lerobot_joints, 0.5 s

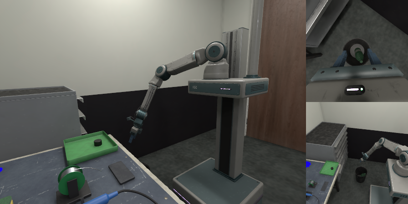R joints 69 101 28 68 -129 21 -83, 439 -457 539, 25 -32 -91, -76 -65 2, 65. Torso joints 601. Camera 910 553 1028, -55 -82 -18, -82 56 -4
{"j1.pos": 68.8, "j2.pos": 101.3, "j3.pos": 27.8, "j4.pos": 67.8, "j5.pos": -128.8, "j6.pos": 21.1, "j7.pos": -83.2, "grip.pos": 59, "t1.pos": 601.4}

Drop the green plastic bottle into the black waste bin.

{"j1.pos": 70.7, "j2.pos": 97.7, "j3.pos": 29.7, "j4.pos": 72.7, "j5.pos": -128.1, "j6.pos": 23.1, "j7.pos": -84.6, "grip.pos": 59, "t1.pos": 602.5}
